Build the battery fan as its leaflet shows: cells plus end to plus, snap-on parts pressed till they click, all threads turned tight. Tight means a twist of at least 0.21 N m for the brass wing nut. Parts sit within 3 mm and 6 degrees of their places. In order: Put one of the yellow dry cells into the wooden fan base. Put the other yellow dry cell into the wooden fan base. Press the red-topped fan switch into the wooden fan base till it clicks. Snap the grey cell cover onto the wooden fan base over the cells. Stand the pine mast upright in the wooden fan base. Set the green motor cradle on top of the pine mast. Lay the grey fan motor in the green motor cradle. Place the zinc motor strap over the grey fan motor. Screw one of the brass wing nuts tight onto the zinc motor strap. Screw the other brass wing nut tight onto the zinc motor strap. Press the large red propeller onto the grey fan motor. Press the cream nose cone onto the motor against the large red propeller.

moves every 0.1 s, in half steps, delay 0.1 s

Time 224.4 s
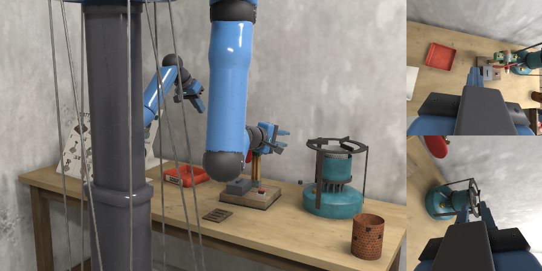C513 R572591627574522563528404500030e509577513 L492578690544579543580487442000e433582612

R564476423531542546500 L369486487512478511540
R559482426528544546500 L370502490506474514540
R549490431527544547500 L384514492500474514539
R539496438524544550521 L404520495496478513500
R525502450521540553500 L435516496496486510500
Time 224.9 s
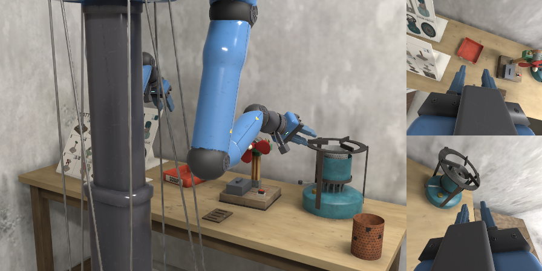C513 R587587606579548538561435455030e501577516 L458579687524580554592499461050e424583598

R514506461523536554500 L465512500497492506500
R502500477523532557500 L486506500
R490492493524526559500 L494502500499498501500
R482480508522516556500
R478472518519506550500 L500500500
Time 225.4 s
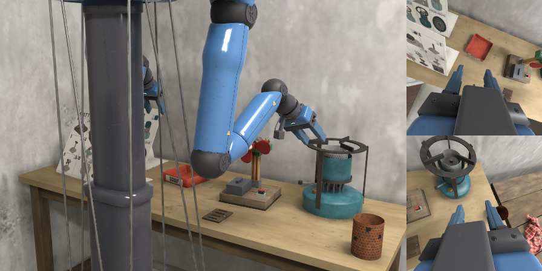C513 R585584603553577536570484430051e505581532 L455580687521581554593500463050e424582596

R482472519515502536500
R486478515511498524500
R493490507505498513500
R499496501
hold
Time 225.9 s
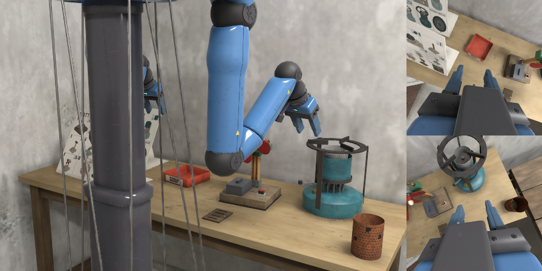C513 R583580605540582542572500430051e512582540 L455580688521582554593500463050e424582596

hold
hold
hold
hold
hold
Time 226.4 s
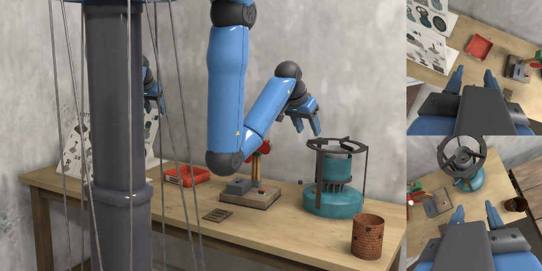C513 R583580605540582542572500430051e512582540 L455580688521582554593500463050e424582596

hold
hold
hold
hold
hold
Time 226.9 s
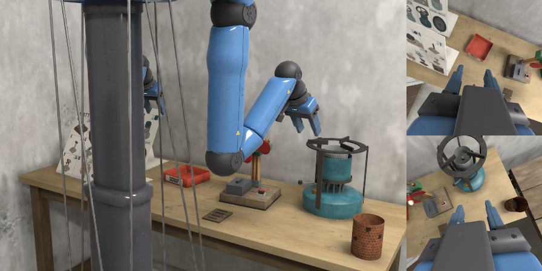C513 R583580605540582542572500430051e512582540 L455580687521582554593500463050e424582596

done
